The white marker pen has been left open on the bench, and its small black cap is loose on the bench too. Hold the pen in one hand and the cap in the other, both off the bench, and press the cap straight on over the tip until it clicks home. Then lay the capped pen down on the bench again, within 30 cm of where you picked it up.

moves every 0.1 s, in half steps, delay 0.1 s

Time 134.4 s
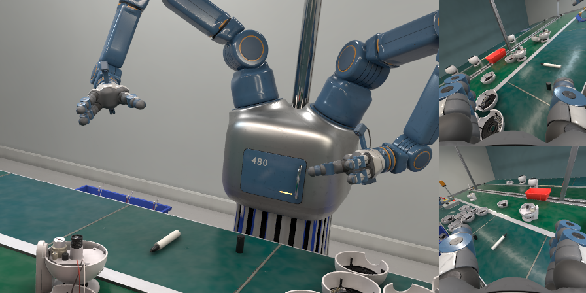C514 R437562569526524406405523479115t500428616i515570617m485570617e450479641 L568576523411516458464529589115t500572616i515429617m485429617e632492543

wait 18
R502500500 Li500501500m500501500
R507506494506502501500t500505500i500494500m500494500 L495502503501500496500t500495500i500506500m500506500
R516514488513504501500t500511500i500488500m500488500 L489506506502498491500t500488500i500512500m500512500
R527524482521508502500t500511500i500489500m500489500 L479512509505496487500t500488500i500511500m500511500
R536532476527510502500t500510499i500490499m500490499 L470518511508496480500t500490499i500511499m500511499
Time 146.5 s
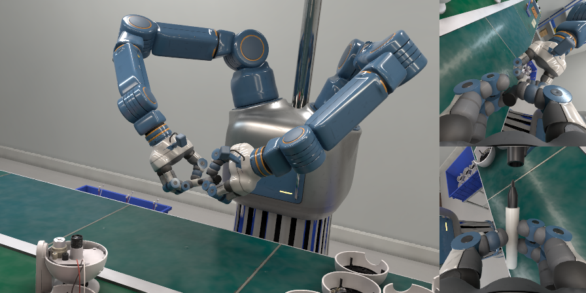C514 R490595540563576482431543442010t500483607i515515609m485516609e443519617 L502584517425547547493424564008t500516608i515486608m485483609e594515530

L490508519505498505500
L487508523503498503500
L487510525e500512498
L487512523e498512498
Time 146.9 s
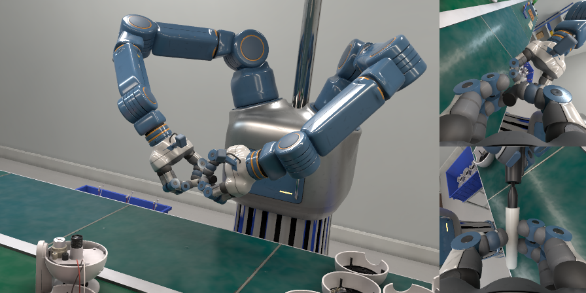C514 R490595540563576482431544443010t500483607i515515609m485516609e443519617 L500586521424543548494421561008t500516608i515486608m485483609e594517530

L488510519e500508500
L491504514e500504500
R500498500504502501500 L497504507502496502500e504506499
R502498502510506500500 L498502500503490503500
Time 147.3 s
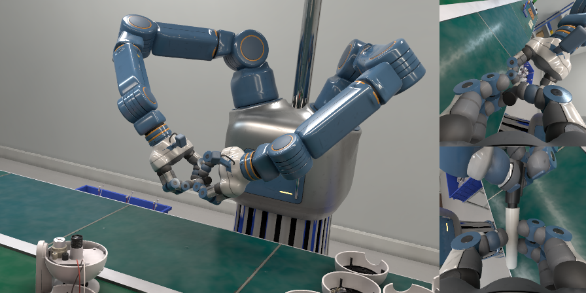C514 R490595540563576482431544443010t500483607i515514609m485516609e443519617 L498588525424543548494421561008t500516608i515486608m485483609e594519529

R504496501516512499500 L499502494505482503500
R505492503523518495500e503496495 L496502493507474503500
R505490503527520494500e503506493 L496504493509472502500
R507492503527520492500 L494504493508470498500
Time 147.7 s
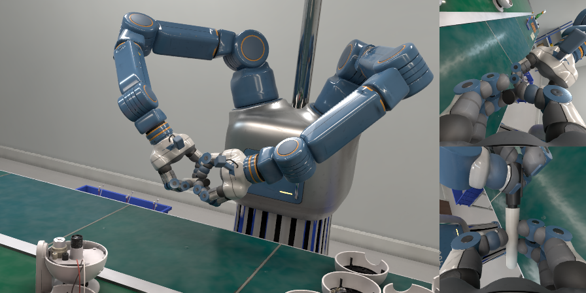C514 R491594540563576487427553458010t500483607i515515609m485516609e444518616 L497589523416540537486418556009t500516608i515486608m485483609e598520529

R508492500526522490500e503506493 L494504493505470495500
R508492500526522490500e500512500 L494504493505472493500t500497499m501504498
R506492501524522489500e498518502 L495506495504474489500t500497498i500500499
R506492501524522489500e497524505 L493506495503476487500
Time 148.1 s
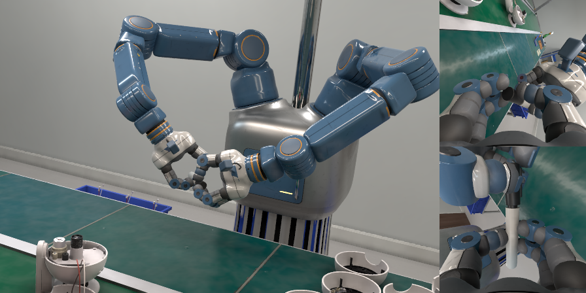C514 R492592540567574491426565482010t500483607i515515610m485516609e444520614 L496590522412542520471417548008t500516608i515486609m485484609e604522529

R508492498522522487500e495528507 L493504495501478485500
R508492498520522487500e496526509 L495502497499482484500
R504496499514516491500e497518507 L498502498499488486500
R502496500508510492500 L498500498498492492500i500501500
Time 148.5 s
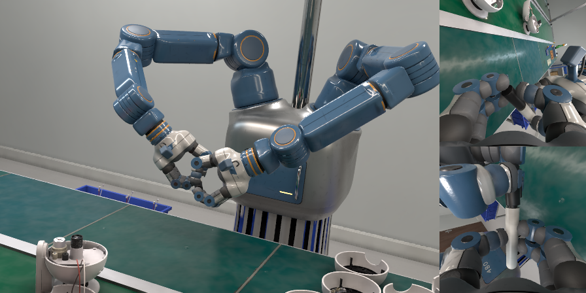C514 R493591540572569491432573505010t500483607i515515610m485516609e443525616 L495591521415552507455421542008t500515607i515486608m485484609e603519529

L498500500499496496500
hold
hold
hold
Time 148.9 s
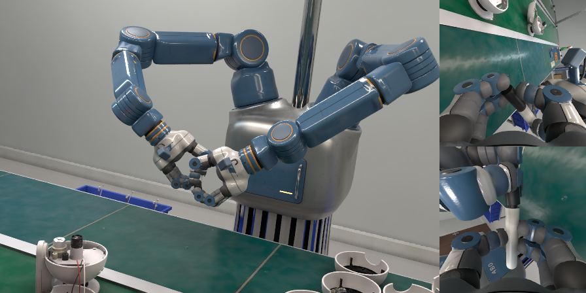C514 R493591540574567490434574509010t500483607i515515610m485516609e443526616 L494591521416554505452422541008t500515607i515487608m485483609e602517529

hold
R502498500504500501500 L500500500502500500500t500496498m502505497
R502496500510500500500 L498502500508500500500t500493495i500504497m502508494
R502492500518500500500e509500484 L498504500515502501500t500489492i500507495m501512492
R502490500525500501500e511510477 L500506500518504500500
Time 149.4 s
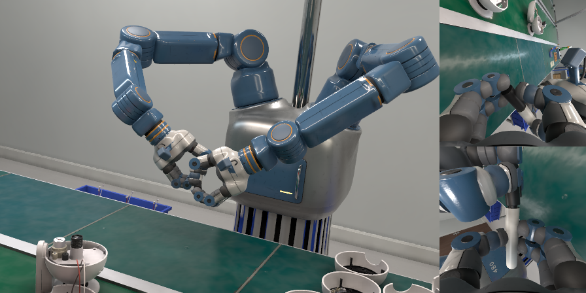C514 R494590539574567493434574512010t500483607i515515610m485516609e444526615 L494591521416554507452421539006t500515607i515488607m485484609e601516529

R500488498529500500500 L498506500523504501500m503513492
R500488498531500499500 L498506502525504501500i499503499m504513491
R501486496533500501500e524504460 L500504502527504500500m505514491
R501490496533500501500e526514459 L500508502529502502500
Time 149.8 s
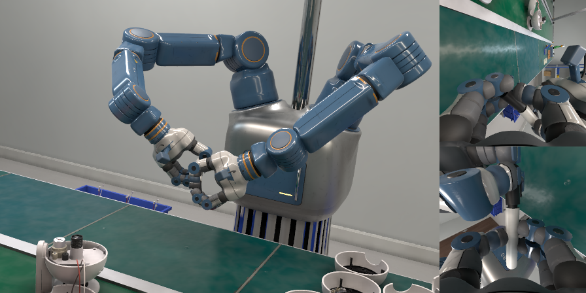C514 R493588539574567507434570527010t500483607i515514610m485516609e447526609 L494593521416552518453416527002t500512605i516492604m482484609e595515530

R501490496533500501500e529514455 L498508502531500501500
R501490496533500501500e531508456 L501510504531500499500
R501490494531500499500e534506458 L501508504529500500500m506514490
R501492496526500498500 L499506504527500500500
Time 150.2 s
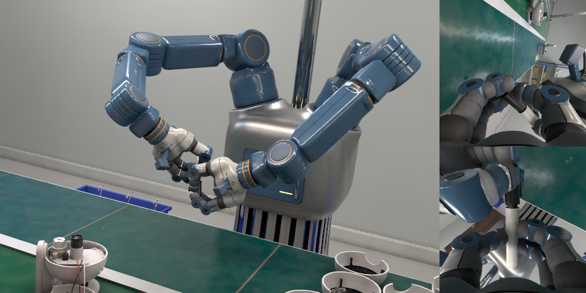C514 R493585538574563523434561544010t500483607i516514609m485516609e453529599 L494595521417546530454412507001t500512605i516493605m482484609e590517530

R501494496518498500500t500510493i499488491m499489493 L501504504520500500500
R502496498513498501500 L501502504512500499500
R502498500506500501500 L500500502506500501500
hold
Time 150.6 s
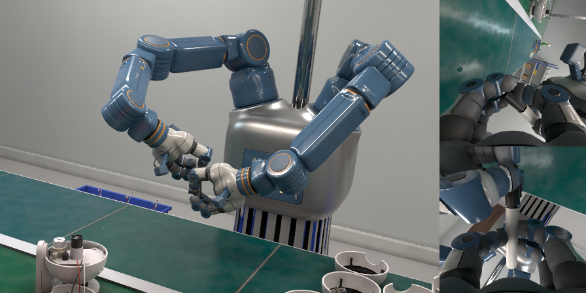C514 R494584537574559533434554553010t500483607i515514609m485516609e459530593 L494596522417541537453412493001t500512605i516493605m482484609e588520530

Li498501500m506515489
hold
Rt500508495i500491493m500492494
Rt500503498i500497498m500497498
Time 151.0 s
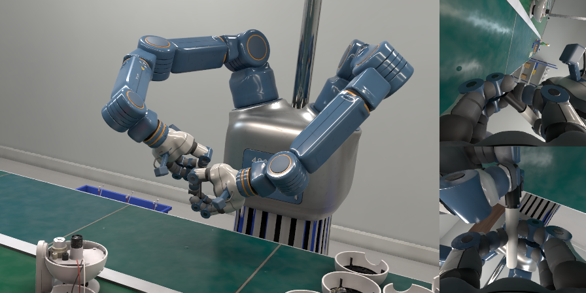C514 R494584536574558533434553553010t500483607i515514609m485516609e459530592 L494596522417540537454412492001t500512605i516493605m482484609e588521530

Rt500499500i500501500m500501500
Rt500499500m500501500 Lt499492494m507515488
Rt500498500i500502500m500502500
Rt500498499i500502499m500502499
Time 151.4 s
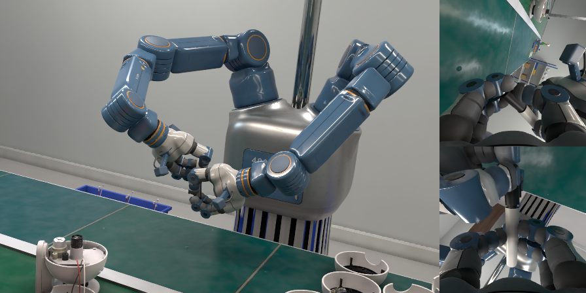C514 R494584537574558533434553553014t500481608i515516610m485518610e459530593 L494596522417540537454412492001t500512606i516493605m483484609e588521530

Rt500494499i500508499m500505499
Rt500488500i500514500m500510500
Rt500490500i500512500m500510500
hold
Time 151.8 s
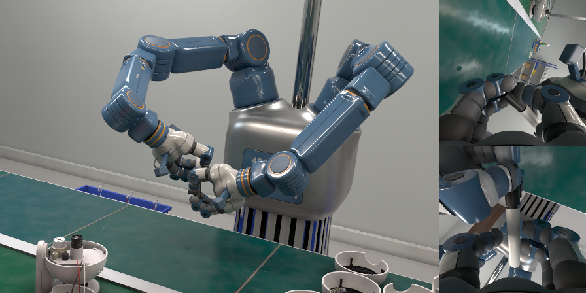C514 R494584537574558533434553553028t500473607i515524609m485524609e459530592 L494596522417540537454412492001t500512606i516493605m483484609e588521530

Rt500497500 Lt499492494i497501499m508515487
hold
hold
hold
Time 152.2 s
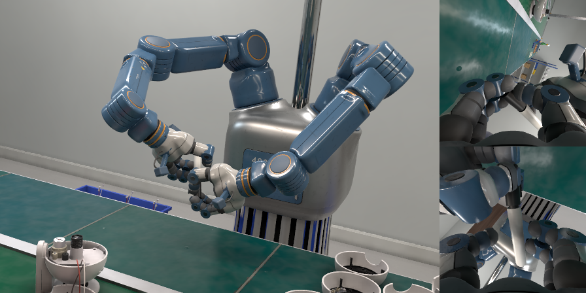C514 R494584537574558533434553553038t500469607i515529609m485529609e459530592 L494596522417540537454412492001t500512606i515493605m483484609e588521530

hold
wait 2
R500498502497500503500 L502498500500500498500
R502498502491500506500 L504498499499498496500
R504496501482500510500 L506498501499496494500
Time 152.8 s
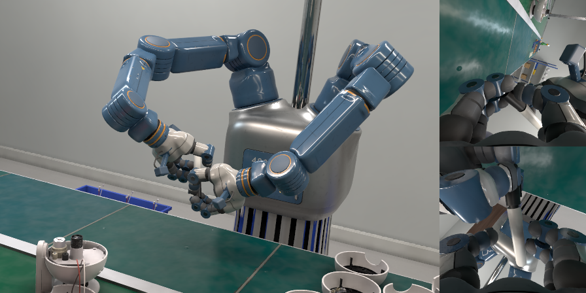C514 R494584537573559533434553552039t500469607i515530609m485530609e458530593 L494596522417541537453412492001t500512606i515493605m483484609e588520530

R504496501476500513500 L510498500498496490500t499492494i497500500m509516487
R504494501472500514500 L512496497497496488500
R504496501469500515500 L512496497497494488500
R504496501466500514500 L512498497497494488500
